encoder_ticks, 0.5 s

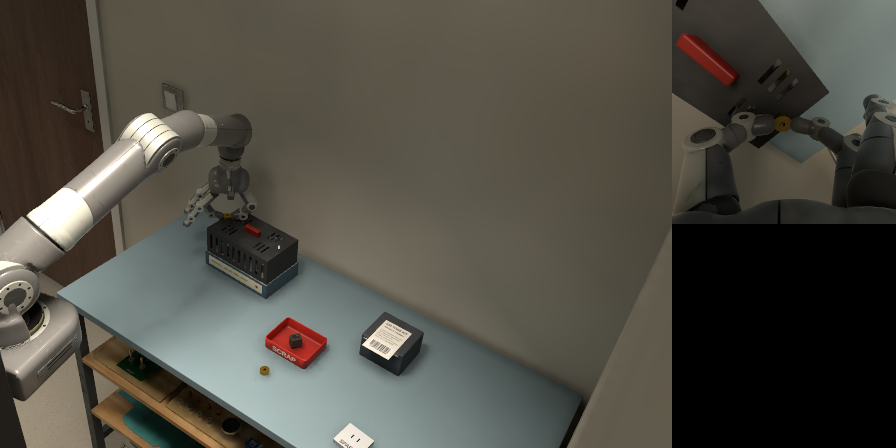R joints 21 61 26 61 -44 77 -138, 758 -89 138, -3 4 -100, -49 87 5, 17, tips 0 -23 157, 30 108 169, 0 18 159, -30 108 169. Torso joints 873. Base. Camera -629 -861 1272, 77 25 -58, 37 -93 9
2289,2738,2346,2741,1546,2920,482,17,0,-23,157,30,108,169,0,18,159,-30,108,169,873,0,0,2048

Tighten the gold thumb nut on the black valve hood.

2247,2698,2242,2786,1681,2837,1108,3,0,-19,155,30,99,175,0,11,157,-30,97,175,873,0,0,2048
